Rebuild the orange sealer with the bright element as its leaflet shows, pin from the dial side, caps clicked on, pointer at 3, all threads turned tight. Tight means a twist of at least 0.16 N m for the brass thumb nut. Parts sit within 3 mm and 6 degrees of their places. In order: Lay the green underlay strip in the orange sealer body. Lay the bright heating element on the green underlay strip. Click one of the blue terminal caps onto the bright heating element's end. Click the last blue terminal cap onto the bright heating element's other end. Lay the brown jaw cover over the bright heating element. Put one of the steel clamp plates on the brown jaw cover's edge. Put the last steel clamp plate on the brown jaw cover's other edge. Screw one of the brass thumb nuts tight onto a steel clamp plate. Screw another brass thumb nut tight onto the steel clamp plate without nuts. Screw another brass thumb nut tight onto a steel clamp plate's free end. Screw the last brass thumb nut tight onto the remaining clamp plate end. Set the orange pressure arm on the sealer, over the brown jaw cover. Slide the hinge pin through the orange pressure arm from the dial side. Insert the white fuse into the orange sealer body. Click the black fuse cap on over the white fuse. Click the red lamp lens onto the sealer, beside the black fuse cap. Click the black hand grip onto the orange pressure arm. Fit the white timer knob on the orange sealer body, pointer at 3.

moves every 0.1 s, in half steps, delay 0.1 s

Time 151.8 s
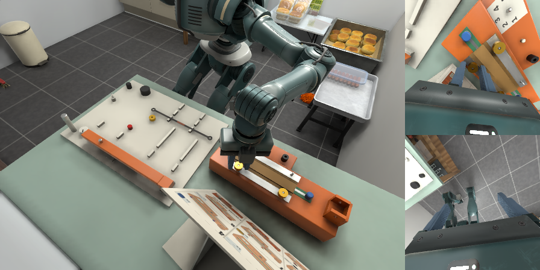C552 R408575480501600500437500578110e406533553 L526621322500600499600500509031e577580375

L500500500499386502500
L500500500497384501500
L500500500499384502500
L500500500499386502500
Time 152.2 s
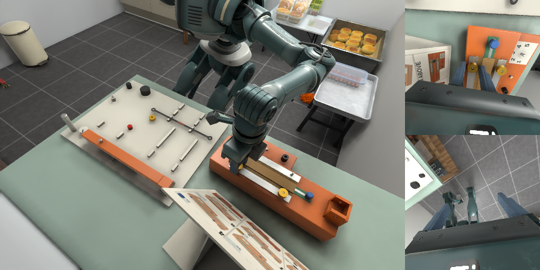C552 R408575480501600500437500578110e406533553 L526621322500600499560501580031e577581375

L501500498499390502469e503496499
L500500500500410500500
L500500500500442500500
L500500500500510500500
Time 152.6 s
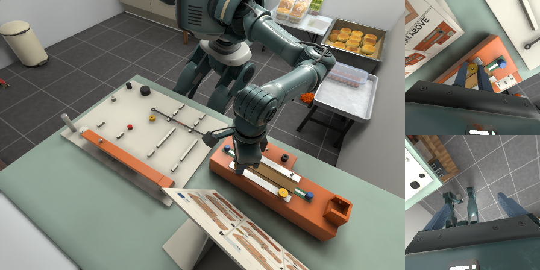C552 R408575480501600500437500578110e406533553 L526621322500600499493501600023e577580375

L500500500500576500500
L500500500501608498500
L500500500501614498500
L500500500501614498500
